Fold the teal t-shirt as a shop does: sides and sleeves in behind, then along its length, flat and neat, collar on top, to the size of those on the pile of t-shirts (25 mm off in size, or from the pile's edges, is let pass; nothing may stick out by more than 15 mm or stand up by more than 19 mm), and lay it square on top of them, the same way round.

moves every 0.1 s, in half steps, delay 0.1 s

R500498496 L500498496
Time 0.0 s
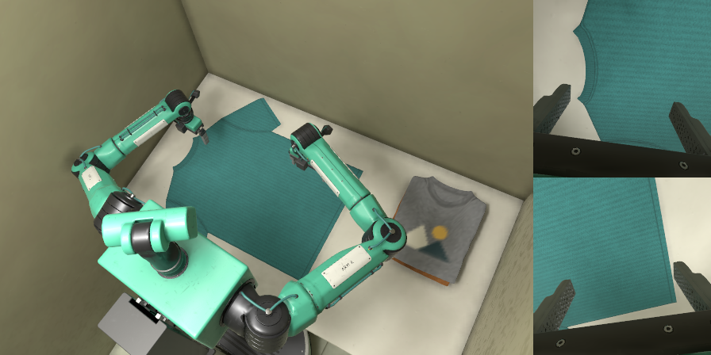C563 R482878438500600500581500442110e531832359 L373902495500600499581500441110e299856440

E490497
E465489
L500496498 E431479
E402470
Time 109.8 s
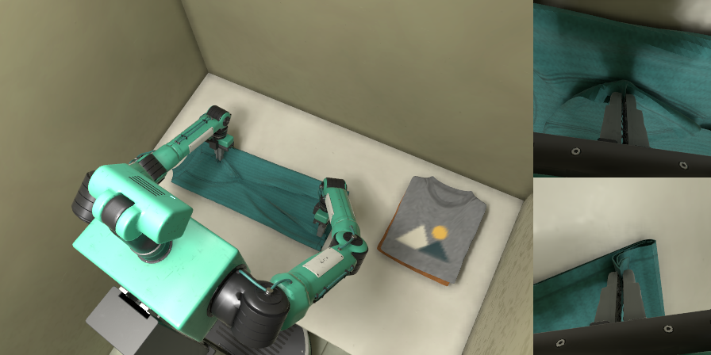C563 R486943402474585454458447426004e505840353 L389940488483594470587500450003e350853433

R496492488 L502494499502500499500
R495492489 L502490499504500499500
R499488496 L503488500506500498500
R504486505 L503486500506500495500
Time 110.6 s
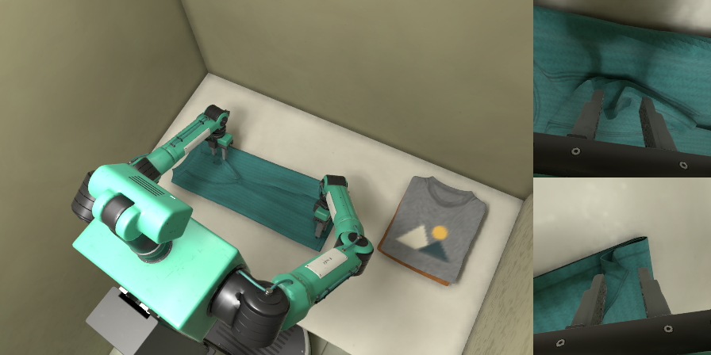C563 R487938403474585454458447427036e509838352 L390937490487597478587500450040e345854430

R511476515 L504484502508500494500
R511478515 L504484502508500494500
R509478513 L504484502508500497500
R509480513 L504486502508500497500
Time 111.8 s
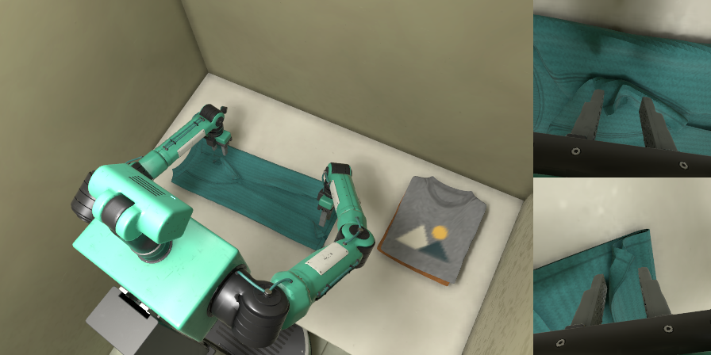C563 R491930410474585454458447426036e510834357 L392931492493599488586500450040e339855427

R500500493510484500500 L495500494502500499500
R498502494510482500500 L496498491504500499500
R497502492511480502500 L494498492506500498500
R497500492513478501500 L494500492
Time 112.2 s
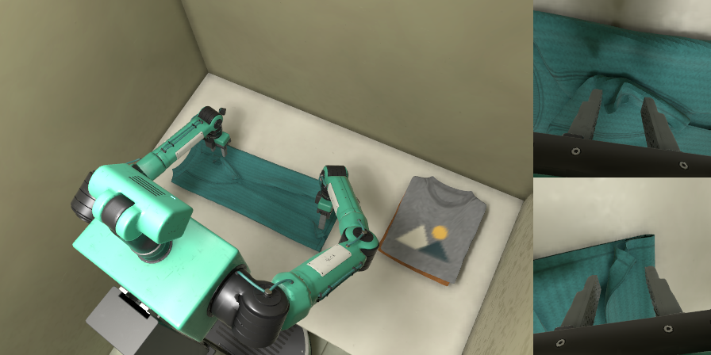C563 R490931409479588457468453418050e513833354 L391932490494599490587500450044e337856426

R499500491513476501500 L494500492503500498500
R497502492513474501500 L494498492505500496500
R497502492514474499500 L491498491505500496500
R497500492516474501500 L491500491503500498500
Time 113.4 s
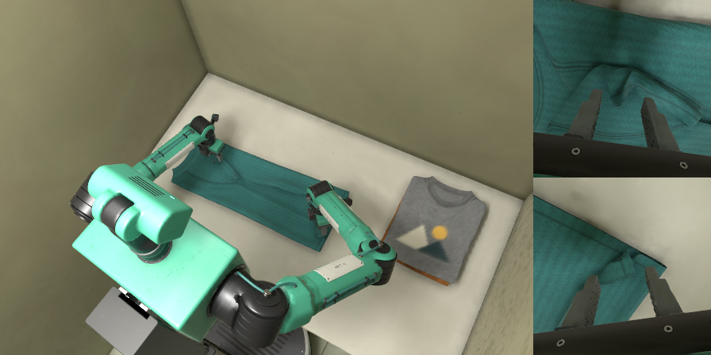C563 R488933406498599483525485404050e523830344 L386933486500600499586500450044e327857418

R495500494514476499500
R496500495513478501500
R495502494510480500500 L499498498
R496500495510482500500
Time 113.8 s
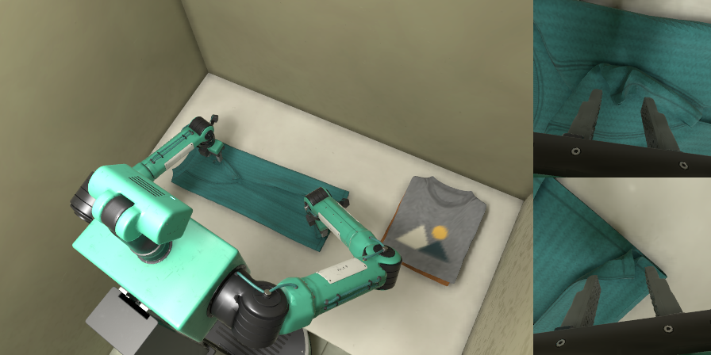C563 R487933405500600493542494410050e526829340 L386933486500600499586500450044e326857418

R496500495510484500500
R496500495508486501500
R498500497506492501500
R500498497
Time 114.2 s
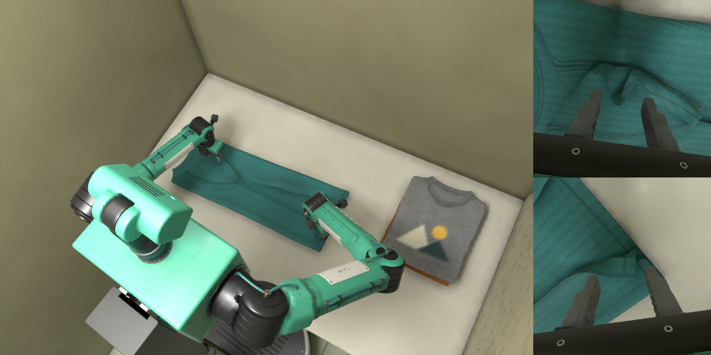C563 R486933405500600500553500415050e528829338 L386933486500600499586500450044e326857418

hold
hold
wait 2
R498506497500494500492 L499504496503500500497
R495512494500490500500 L501510494503500500497
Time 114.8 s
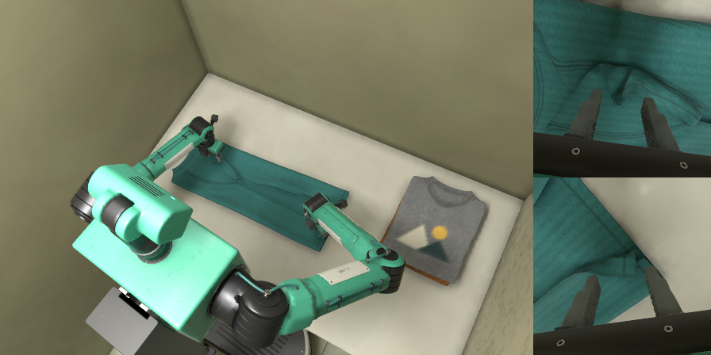C563 R486933405500600500553500415050e528829338 L386933486500600500586500450044e326857418

R496516491500488500500 L501514494500500500500
R496520491500484500500 L501514494
R494522492500482500500 L501516494
R494522492500484500500 L501518494
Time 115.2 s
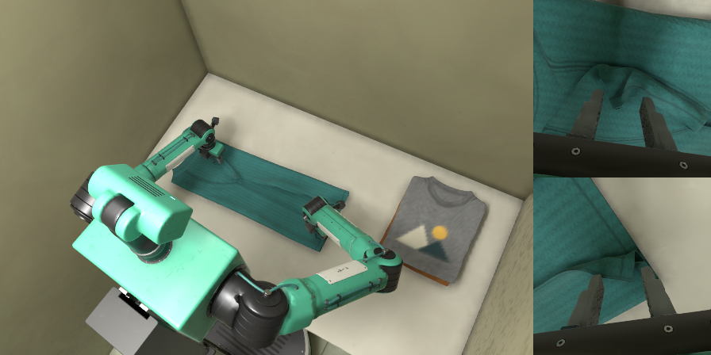C563 R485938404500600500562500422042e527830338 L386937485500600500586500450041e327858417

R494522492500484500500 L501518494
R496520491502484499500 L501516494
R497516492502486499500 L499514496
R497514492500490500500 L499510496
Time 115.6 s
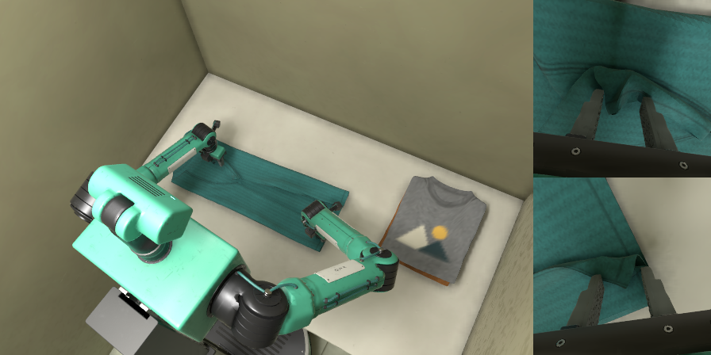C563 R484943402500600500571500430042e525832339 L386941485500600500586500450041e329859416

R496508495500494500500
L499500496
hold
L500498497
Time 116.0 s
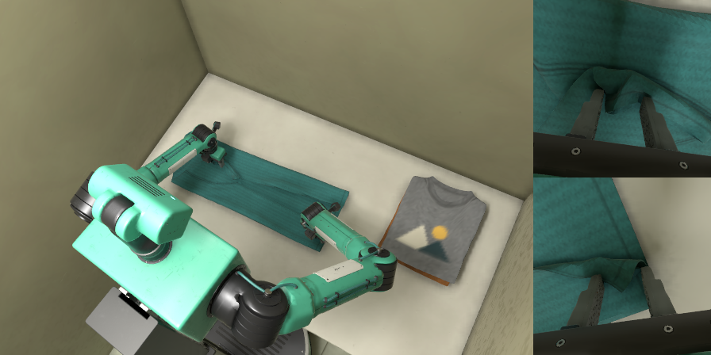C563 R484944402500600500574500433042e524833340 L386943484500600500586500450041e329859416

R500498497500500500490 L502498499500500500490
R500498497500500500490 L502498499500500500490
R500498497500500500490 L500498497500500500493
hold
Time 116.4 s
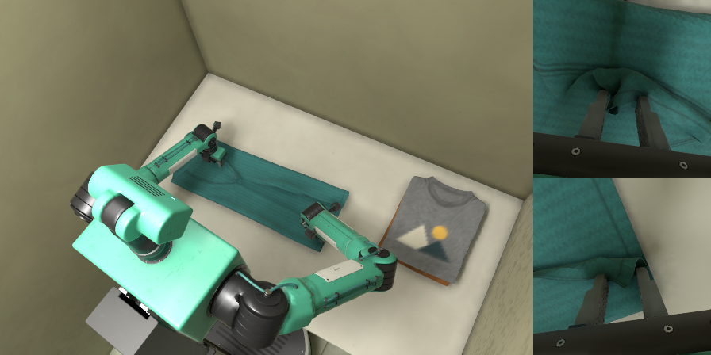C563 R484944402500600500574500433026e524833340 L387943484500600500586500450024e329859416

hold
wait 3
R500500500500500500490 L499498498500500500490
R499500498500500500490 L499498498500500500490
R499498498500500500490 L499496498500500500495
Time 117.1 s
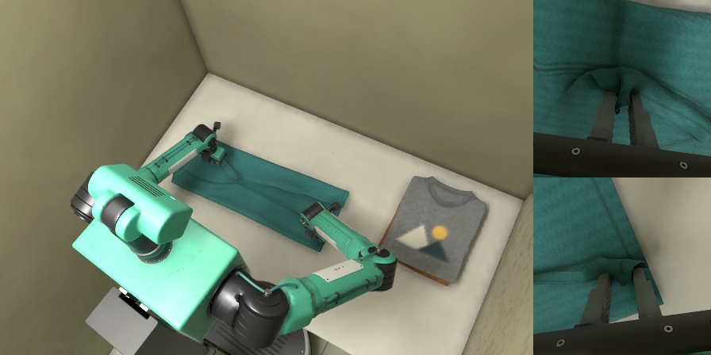C563 R484945402500600500574500433016e524833340 L386943484500600500586500450014e329859416

R500498497500500500494
hold
hold
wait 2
R499498498500500500495 L500498497500500500495
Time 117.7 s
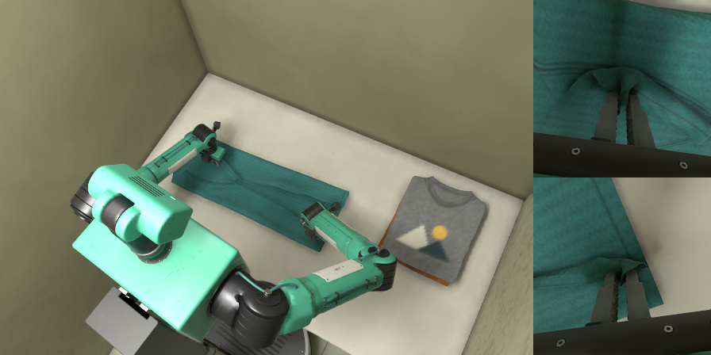C563 R484944402500600500574500433010e524833340 L386942484500600500586500450010e329859416

R499498498500500500495 L500498497500500500495
hold
hold
hold
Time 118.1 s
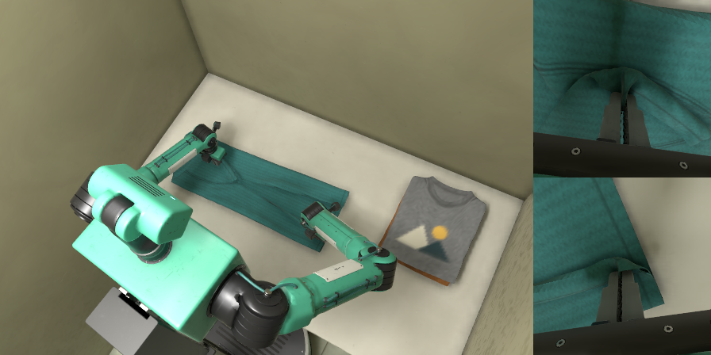C563 R484944402500600500574500433002e524833340 L386943484500600500586500450004e329859416

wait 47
R504496499 L498488494
R507494502 L496480491
R508492504 L495474489
R510492503 L493472488
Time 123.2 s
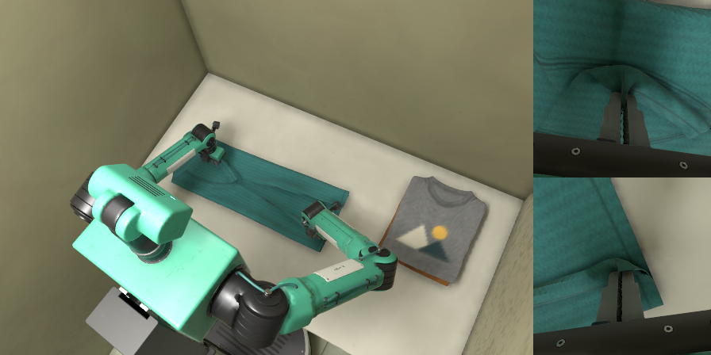C563 R485944402500600500574500433002e524832340 L386940483500600500586500450004e328859416

R510490503 L492472486
R508490501 L494470485
R508488501 L494468482
R507488500 L491468481
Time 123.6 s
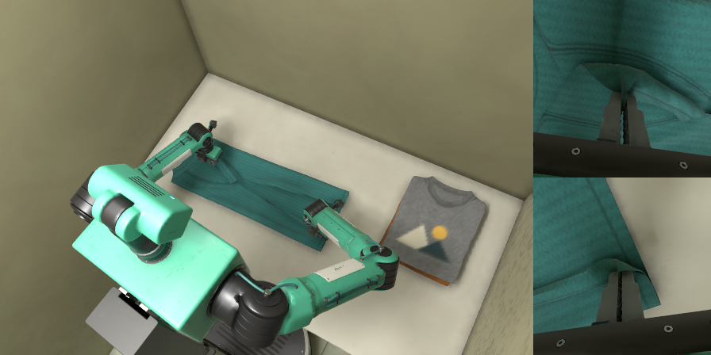C563 R487942403500600500574500433002e525831340 L384934480500600500586500450004e323858414

R506488498 L490466480
R506488495 L491464477
R506486495 L490466475
R504486495 L488464477502500499500
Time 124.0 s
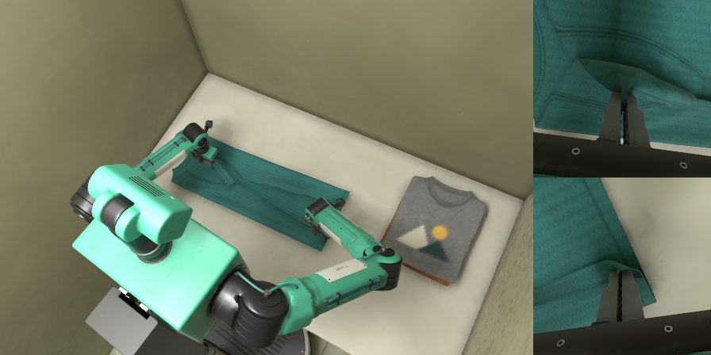C563 R488940403500600500574500433002e527829339 L382926476500600500586500450004e318857412

R501486492 L487464475
R499484488 L487464472502500499500
R495482484 L486464471
R494482482 L485464469502500499500
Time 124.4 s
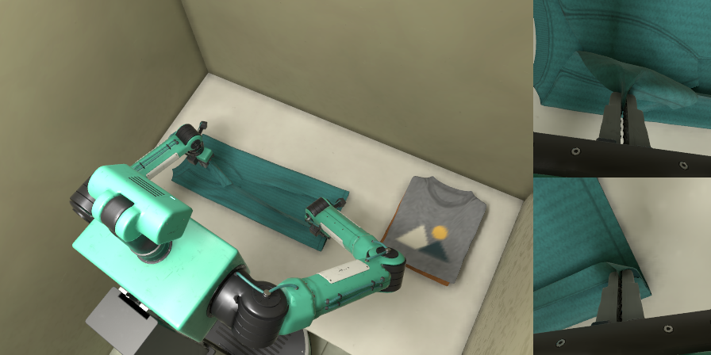C563 R488936402500600500574500433002e529828338 L379919471501600501586500450004e311855408

R492482479 L485464466503500498500
R491482477 L485464466
R490484475 L484466467503500500500
R490484475 L482470466503500500500
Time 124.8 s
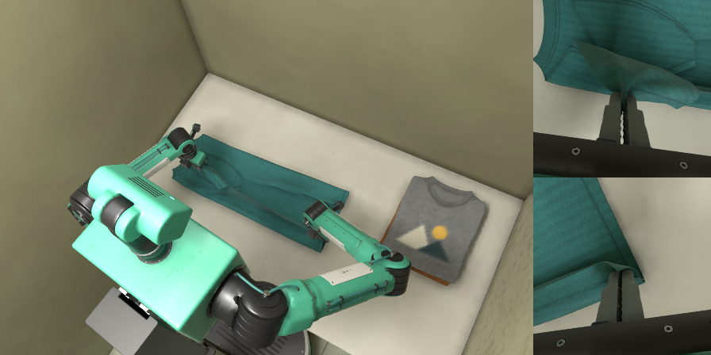C563 R486932397500600500574500433002e531826335 L376911464502600503586500450004e304853404

R490484475 L481470464502500499500
R491482477 L483470463503500498500
R490482475 L483472463503500498500
R488482474 L482474461503500498500
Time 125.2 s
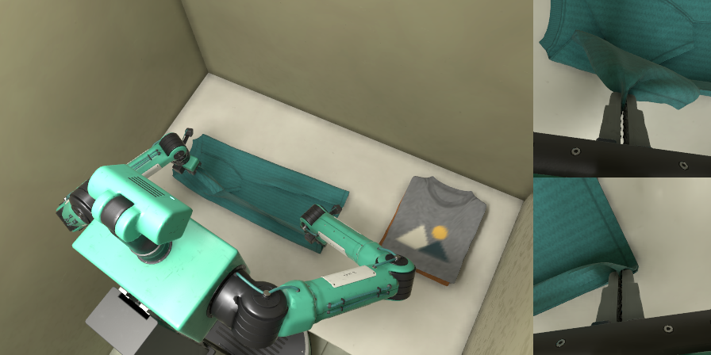C563 R484929393500600500574500433002e534825332 L372905456503600506587500450004e296850399

R488484474 L482476461503500498500
R490488475 L482480461503500498500
R490492475 L482488461506500498500
R488496477 L480494463506500498500
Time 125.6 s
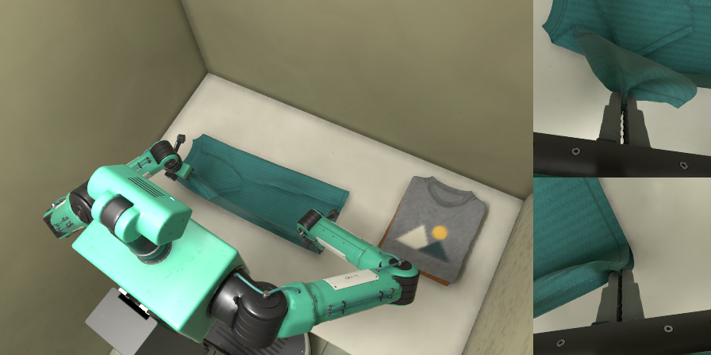C563 R482926388500600500574500433002e536824329 L368900448505600508586500450004e289846392

R489500478 L482498461503500498500
R490500480 L483500463503500498500
R491500481 L481502464504500499500
R493502480 L481504464504500499500
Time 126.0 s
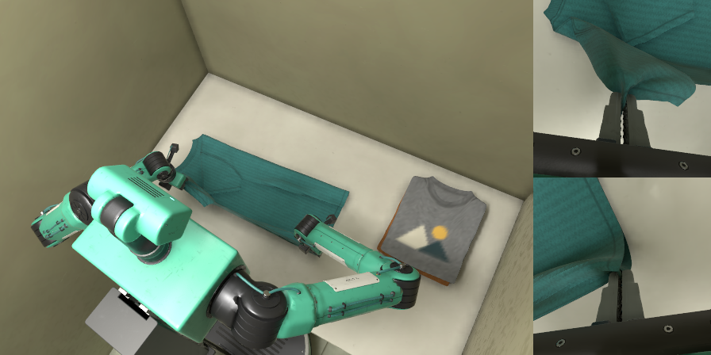C563 R479926383500600500574500433002e536824327 L364900440507599512586500450004e283842384

R493502480 L482506466505500496500
R493502483 L484506467505500496500
R492504486 L485508469
R494506485 L486510471503500498500
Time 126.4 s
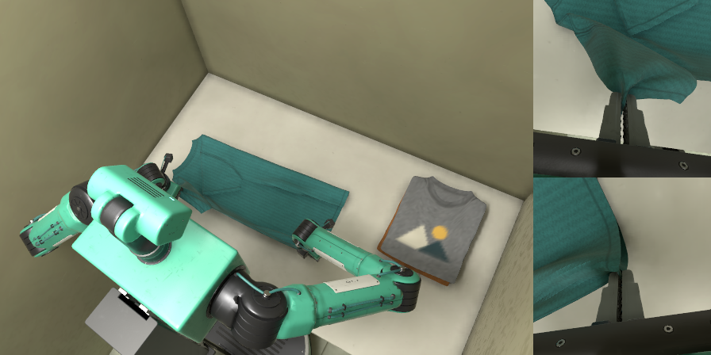C563 R477927380500600500574500433002e536825325 L360902433509599515586500450004e279837375

R495506486 L486510473
R493506488 L486510473504500499500
R495506489 L487512475
R496506491 L491512477502500499500
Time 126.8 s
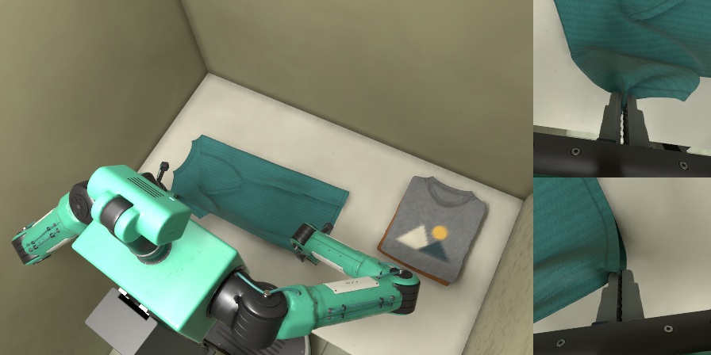C563 R476928377500600500574500433002e536826324 L357904427510598517586500450004e276834368

R498504494 L495506486
hold
hold
hold
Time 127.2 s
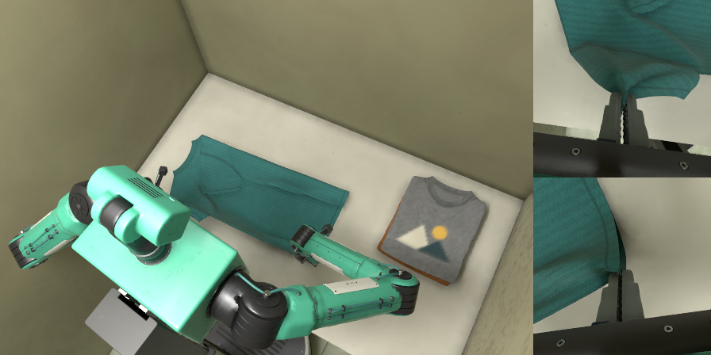C563 R476929377500600500574500433002e535827323 L356906425510598518586500450004e275832365

hold
hold
hold
R503496500498498501500 L503496508
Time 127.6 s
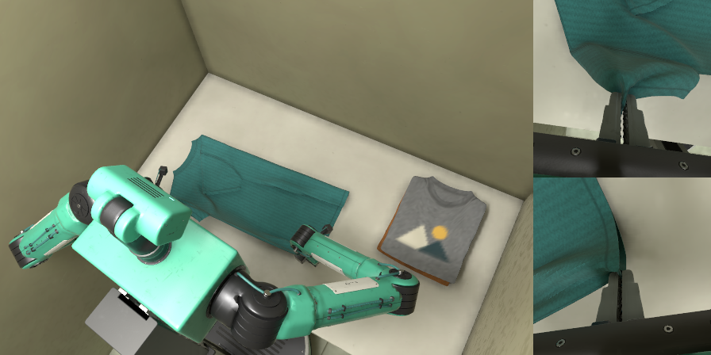C563 R476929377500600500574500433002e535827323 L356906425510598518586500450004e275832365

R504492505497498502500 L509494516498500501500
R503492508497498502500 L511494522497500502500
R504492509497498502500 L512494523495500504500
R507492510496498505500 L512494523494500502500
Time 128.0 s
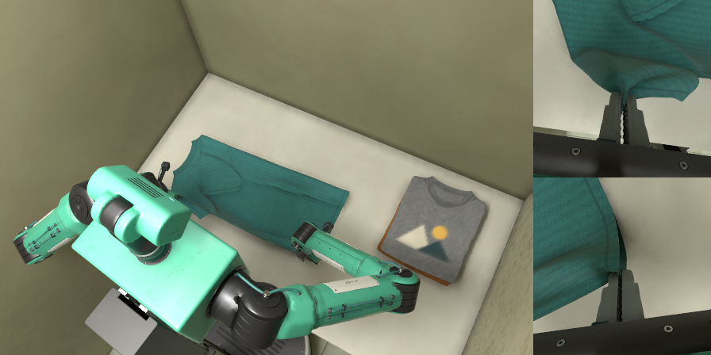C563 R476928378499600498575500434002e536826324 L358905429509598516586500450004e277835369

R507492510496496505500 L513494525494500502500
R505494511495496504500 L514494527495500504500
R508496514495498504500 L516494528495500504500
R509496516495498504500 L517496530494500505500
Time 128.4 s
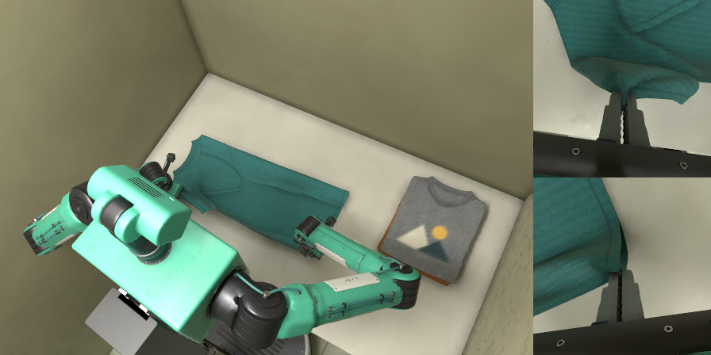C563 R478927381495600494577500436002e536824327 L362904436507599512586500450004e280839377

R509496516494496505500 L517498530494500505500
R509498519494496505500 L516498533492500503500
R510500520494496505500 L515500531492500503500
R511504522493494508500 L518506531495500504500
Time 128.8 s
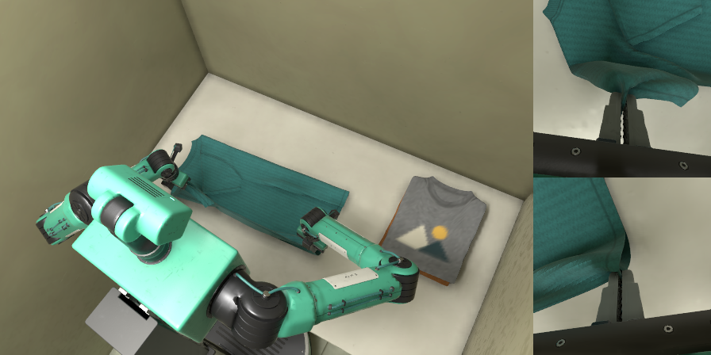C563 R480927385492599489578500438002e536823330 L365904443504600506586500450004e286844387

R512510523491492509500 L518514531495500504500
R513516525489492508500 L517522530494500505500
R514520527489492508500 L517528530494500505500
R514520527489494508500 L517528530494500502500
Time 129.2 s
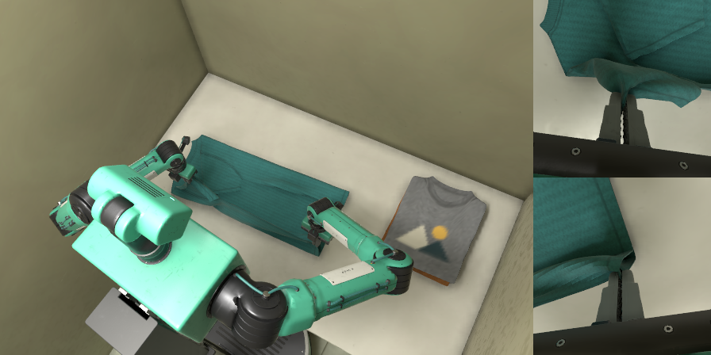C563 R483930391486597481582500443002e533824336 L369908451500600501586500450004e293848395

R513522525488494507500 L517526530494500502500
R514524522488492507500 L514528527494500505500
R514524522489494508500 L514528527494500505500
R513522521489494508500 L514530527494500505500
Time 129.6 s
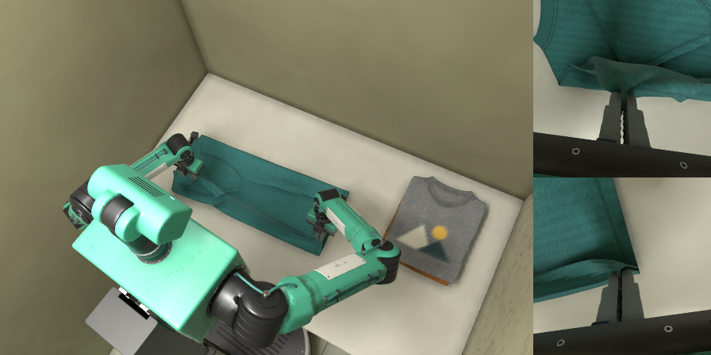C563 R486936397482594471585500447002e526827343 L373915457497600496586500450004e301852401

R510520517489494505500 L513530525494500505500
R509516516491496504500 L513530525492500503500
R507512512491498504500 L513528525492500503500
R504510509494500505500 L514528522495500504500
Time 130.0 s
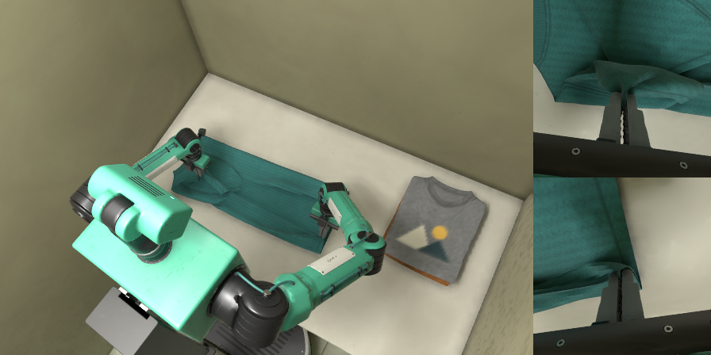C563 R488940401478590462587500450002e518831351 L376922464494599489586500450004e309855407

R503508508495500504500 L515526524495500504500
R505506504494500502500 L514524522494500505500
R503502500494500502500 L513524521494500505500
R501500502497500502500 L513524521495500504500
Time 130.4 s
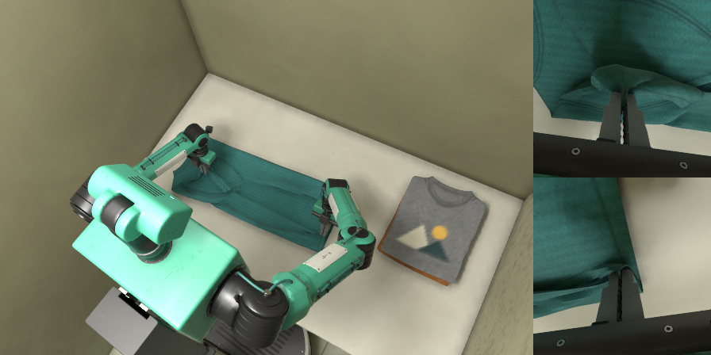C563 R489942403475587457586500450002e512834355 L379929469491598484586500450004e318856413

L513522521495500504500
L513520518495500504500
R502500496 L512518516495500504500
R503500498500500500500 L510518517497500502500
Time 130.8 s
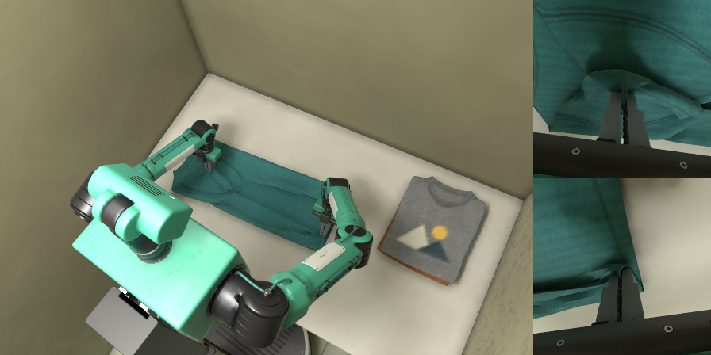C563 R489942403475586456587500450002e510834356 L381934474488597480586500450004e326857418

R500498497498500501500 L509518516497500502500
L508514511497500502500
R499498498 L507510510497500502500
L504504505
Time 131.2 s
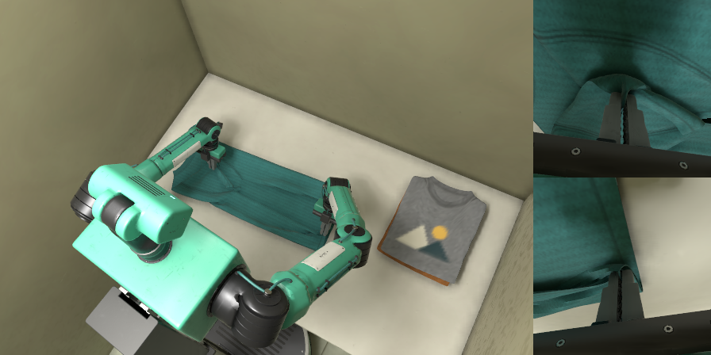C563 R489942403474586456586500450002e509834357 L383939478486596477586500450004e333857422

hold
hold
hold
hold
